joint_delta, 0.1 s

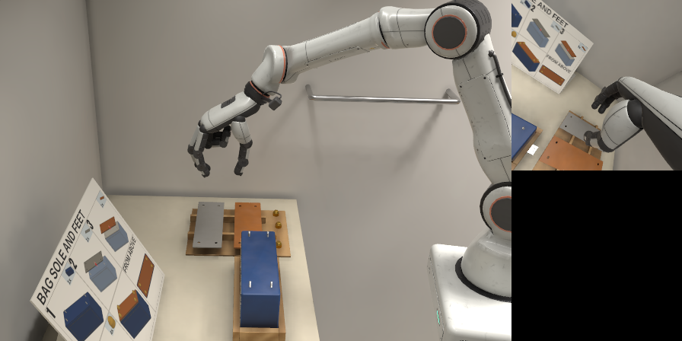R joints 26 24 93 23 45 -71, 690 -207 224, -1 0 -100, 99 17 -1, 58, tips 21 27 177, 33 106 178, 9 106 178, -14 57 94, -30 55 85. Torso joints 539. Base. Camera 431 1058 862, 12 -89 -45, -99 -16 4

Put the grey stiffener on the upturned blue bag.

R519576416507511476501t500500500i500499500m500499500r500500499l500500499 B500500500
